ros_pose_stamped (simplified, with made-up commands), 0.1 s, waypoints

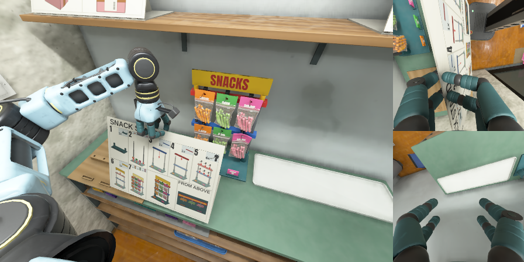R 475 -356 399, 53 -6 -85, 13 99 1, 73, tips 18 -44 131, 19 45 131, -19 44 131, -19 -45 131. L 387 326 314, -9 -1 -100, -100 -3 9, 0, tips 19 -17 112, 19 -27 133, -19 -22 134, -19 -12 113. Base. Head 28 42. Camera 127 40 670, 66 35 -67, 47 -88 0
right_pose: {position: {x: 0.4749, y: -0.3560, z: 0.3993}, orientation: {x: 0.062, y: 0.959, z: -0.014, w: 0.276}}
right_gripper: {position: 0.0728}
right_thumb: {thumb_x: 0.0184, thumb_y: -0.0444, thumb_z: 0.1315}
right_index: {index_x: 0.0186, index_y: 0.0446, index_z: 0.1308}
right_middle: {middle_x: -0.0186, middle_y: 0.0440, middle_z: 0.1309}
right_ring: {ring_x: -0.0186, ring_y: -0.0445, ring_z: 0.1308}
left_pose: {position: {x: 0.3866, y: 0.3261, z: 0.3140}, orientation: {x: 0.715, y: -0.697, z: -0.029, w: 0.038}}
left_gripper: {position: 0.0000}
left_thumb: {thumb_x: 0.0187, thumb_y: -0.0172, thumb_z: 0.1116}
left_index: {index_x: 0.0186, index_y: -0.0271, index_z: 0.1330}
left_middle: {middle_x: -0.0186, middle_y: -0.0218, middle_z: 0.1336}
left_ring: {ring_x: -0.0186, ring_y: -0.0124, ring_z: 0.1126}
base: {forward: 0.0000, left: 0.0000, turn_left: 0.000}
head: {pan: 0.486, tilt: 0.732}

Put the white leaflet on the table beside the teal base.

right_pose: {position: {x: 0.4750, y: -0.3560, z: 0.3993}, orientation: {x: 0.062, y: 0.959, z: -0.016, w: 0.277}}
right_gripper: {position: 0.0718}
right_thumb: {thumb_x: 0.0184, thumb_y: -0.0445, thumb_z: 0.1315}
right_index: {index_x: 0.0186, index_y: 0.0440, index_z: 0.1316}
right_middle: {middle_x: -0.0186, middle_y: 0.0444, middle_z: 0.1317}
right_ring: {ring_x: -0.0186, ring_y: -0.0440, ring_z: 0.1317}
left_pose: {position: {x: 0.3954, y: 0.2885, z: 0.3145}, orientation: {x: 0.715, y: -0.697, z: -0.025, w: 0.041}}
left_gripper: {position: 0.0009}
left_thumb: {thumb_x: 0.0186, thumb_y: -0.0203, thumb_z: 0.1087}
left_index: {index_x: 0.0186, index_y: -0.0182, index_z: 0.1308}
left_middle: {middle_x: -0.0186, middle_y: -0.0085, middle_z: 0.1296}
left_ring: {ring_x: -0.0186, ring_y: -0.0194, ring_z: 0.1057}
base: {forward: 0.0004, left: 0.0001, turn_left: -0.001}
head: {pan: 0.473, tilt: 0.729}
